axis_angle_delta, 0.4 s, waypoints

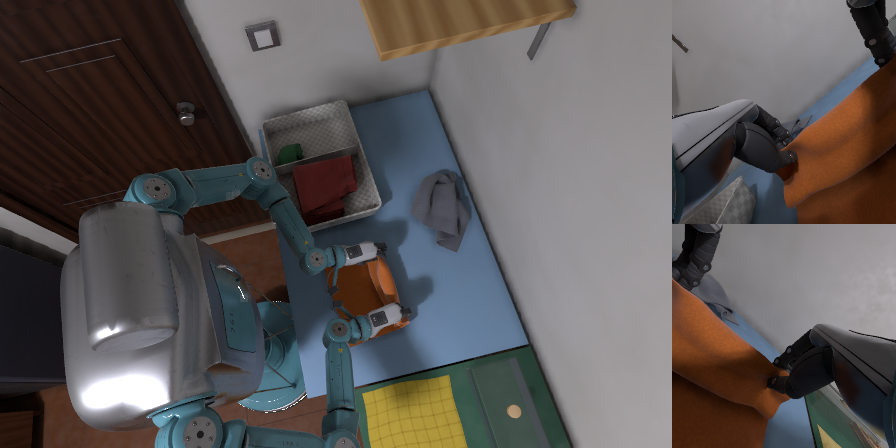R 523 -107 874, 52 0 -85, 85 0 52, 4, tips 17 30 125, 27 48 125, 6 50 126. L 523 71 873, 52 0 -86, -86 -1 -52, 5, tips 14 -35 124, 22 -56 126, 4 -56 127. Base. Camera 367 -256 2044, 5 37 -93, 95 -32 -7

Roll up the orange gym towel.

right position: -1.2 0.0 0.8; rotation: 0.01 -1.00 0.02 10.4; gripper: 0.1; thumb: 0.0 2.4 -0.8; index: -0.7 -1.2 -0.6; middle: -0.1 -0.9 -0.5
left position: -1.3 -0.1 0.8; rotation: 0.00 -1.00 -0.01 10.5; gripper: 0.0; thumb: 0.3 -1.9 -0.7; index: -0.2 1.3 -0.6; middle: 0.1 1.0 -0.5
base: 0.0 0.0 0.0
